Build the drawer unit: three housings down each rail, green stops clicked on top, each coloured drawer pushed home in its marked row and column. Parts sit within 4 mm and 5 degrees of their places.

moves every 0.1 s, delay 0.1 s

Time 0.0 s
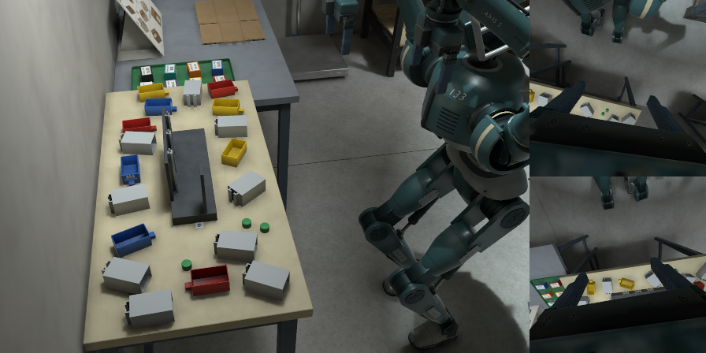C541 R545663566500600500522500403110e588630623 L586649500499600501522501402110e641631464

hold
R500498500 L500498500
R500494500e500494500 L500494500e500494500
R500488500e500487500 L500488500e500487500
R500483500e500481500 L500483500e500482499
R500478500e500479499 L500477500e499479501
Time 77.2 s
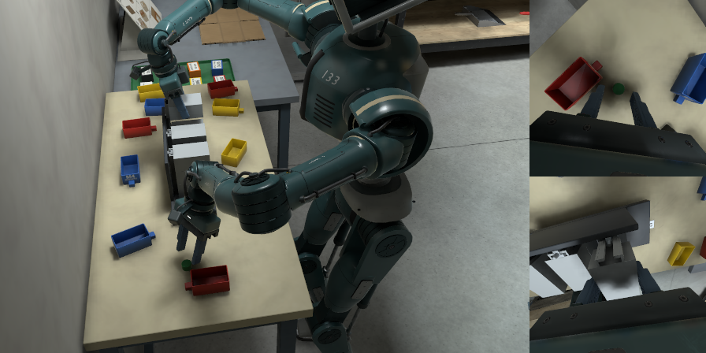C541 R443706550526597505484499599055e473644607 L451737449476594476430500571047e495650403

hold
R500500500
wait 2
R500503500 L498503500
R500508500 L497507499
R500514500 L497511499
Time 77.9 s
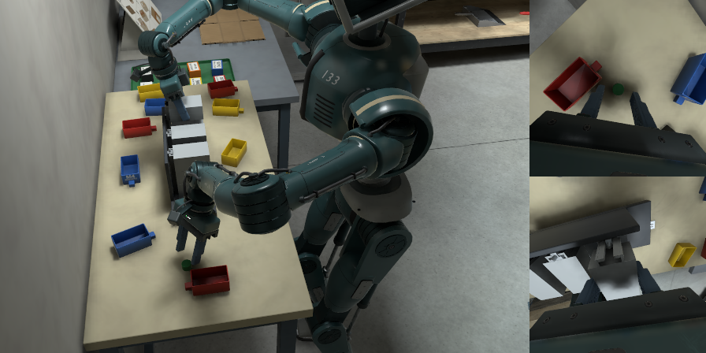C541 R443708550526597505484499599055e473645607 L450738449476594476430500571047e494651404

R500519500 L497512500
R500518500 L499513500
R500515500 L500512500
R500509500 L500509500
R500504500 L500506500
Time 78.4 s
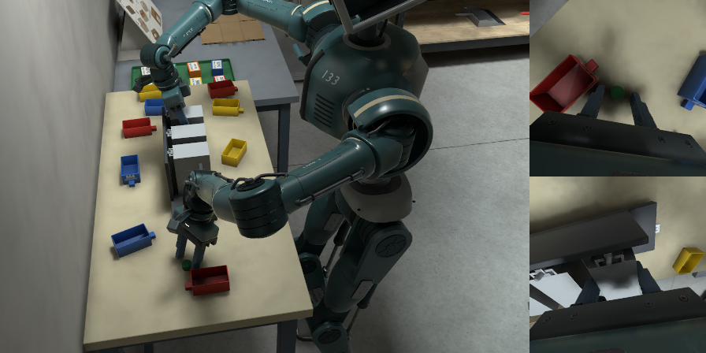C541 R443716550526596505484499599055e472649607 L449745449476594476430500571047e493655405

hold
L500501500
hold
R500501500500500500513 L500500500500500500466
hold
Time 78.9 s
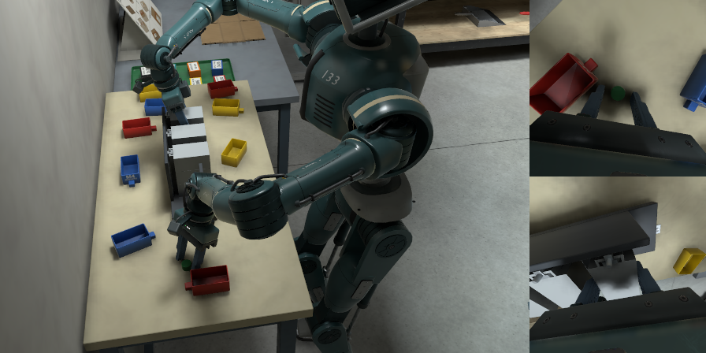C541 R443716550525597505484500599061e472649607 L449745449476594476430500571042e493655405

hold
hold
hold
hold
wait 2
R502496501 L500495500
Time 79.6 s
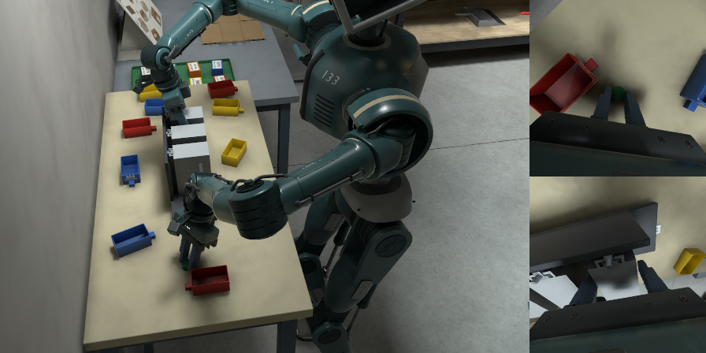C541 R443716550526597505484500599068e472649607 L449745449476594476430500571023e493655405

R504488501 L500488501
R507472501500500501500 L498473508500501500500
R509456503500500503500 L496460516500503500500
R506448510499500507500e517478517 L493453529500508500500e493473513
R502451521498499510500e524481524 L491454541500512500500e489473521
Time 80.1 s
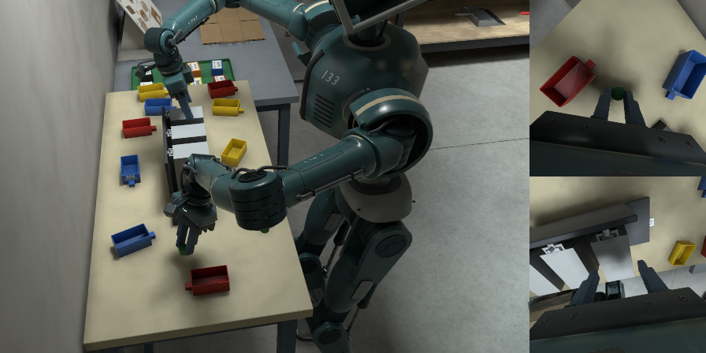C541 R446696553518598504484499599068e477642612 L447727458474594478436500577023e492647407

R500472539497499512500e534495535 L490457547500514500500e488476526
R500494555498500513500 L489459549500516500500
R500508563498500514500 L489460550500517500500
R500512563497500514500 L489461551500517500500
R499513557497500514500 L488463552500517501500
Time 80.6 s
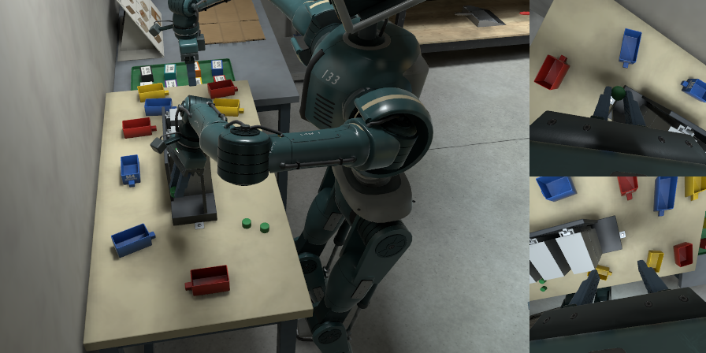C541 R446695580495600499483500599068e502647633 L443707482469594486459500591023e486636422

R499512550498500514500 L488466553501516501500
R499510538499500512500 L489474551501514500500e492491537
R499508528499500510500 L491484547500512500500e493495537
R499505515499500506500 L494501532500508501500e494503526
R499504506499500503500 L496514516e496508513
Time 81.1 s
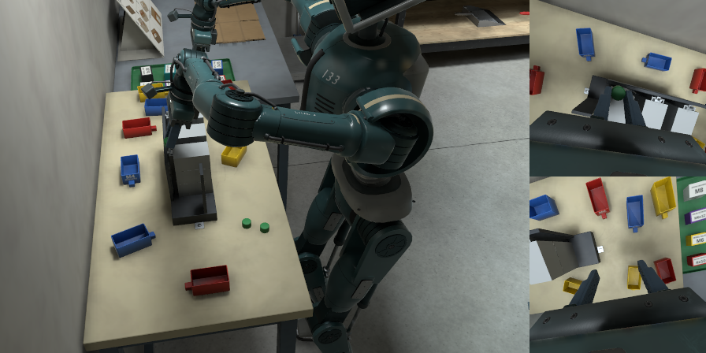C541 R446700598476597496483500599068e522655640 L438696507466594494481500598023e482633440

R500502500500500501500 L498515504501501500500
R500500499 L499508500
L500502500
R500500500
L500501500
hold
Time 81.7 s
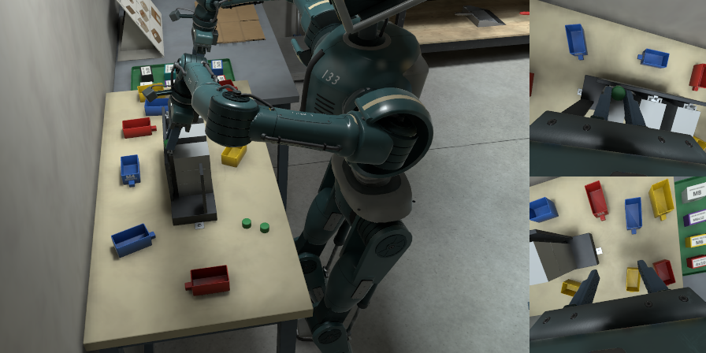C541 R446700598475597496483500599068e523656640 L438701508466594495482499598023e481635442

hold
L500501500
L500503499
L500505499500501501500
L500505500
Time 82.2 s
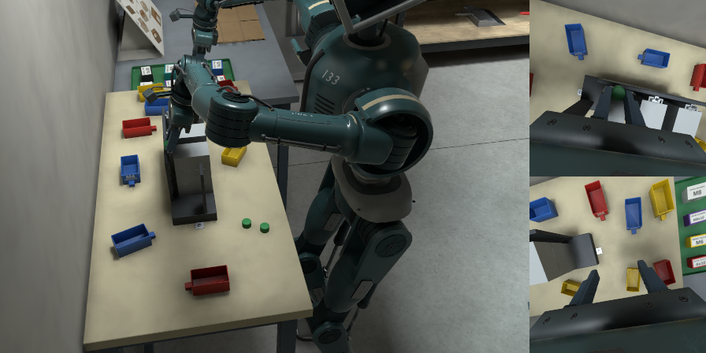C541 R446700598475597496483500599068e523656640 L437702508465594495483499599023e481636441

L500505500500500500500
L500506500
L500507500
L500507500
L500508500
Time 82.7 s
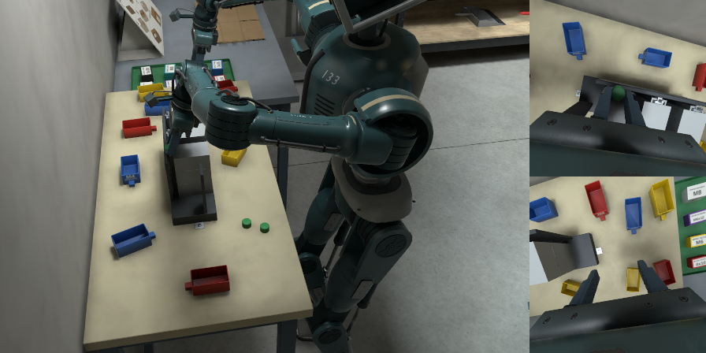C541 R446700598475597496483500599068e523656640 L437704508465594495483499598023e481637442

L500511500
L501515500
L501517500
L501517500
hold
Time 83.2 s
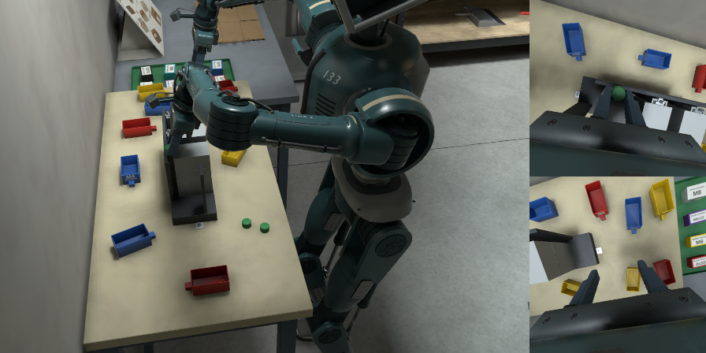C541 R446700598475597496483500599068e523656640 L437705508463593495482499598023e481638442

hold
L501515500
L501516500
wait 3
L501509500
L501503500
L501501500
L501499500
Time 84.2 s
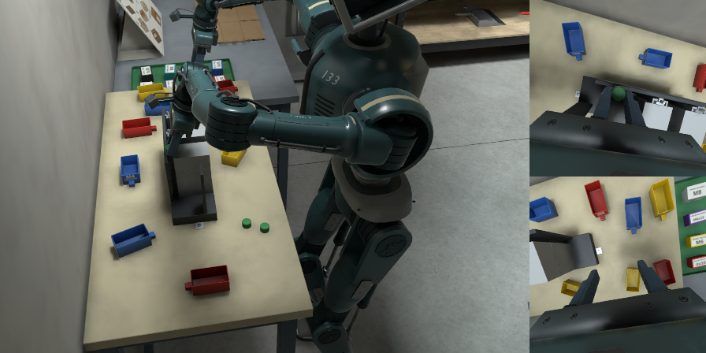C541 R446700598475597496483500599068e523656640 L437705508465593495483499598023e481638441

hold
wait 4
L500500500
L500500500500500500513
hold
hold
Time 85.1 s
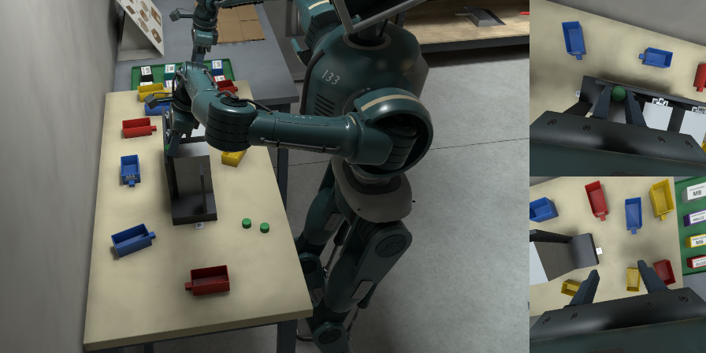C541 R446700598475597496483500599068e523656640 L437705508465594495483499598036e481638442

L500501500
hold
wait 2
R500495500 L500496500
R501490497500500500478 L501489499
R506486482 L504475492500498499500e505484492
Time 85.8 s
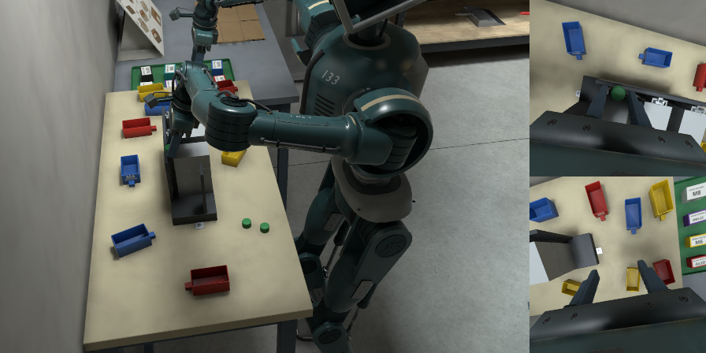C541 R446698598475597496483500599065e523655640 L437703508465594495483499598036e481637441

R512485465 L509466483500495499500e509477484
R517488451500500501500 L518470467500489499500e512479472
R521494442 L526481454501483499500e515484462
R521498439 L529493447501479498500e517489458
R521500438499500501500 L531501445501476497500e518494459
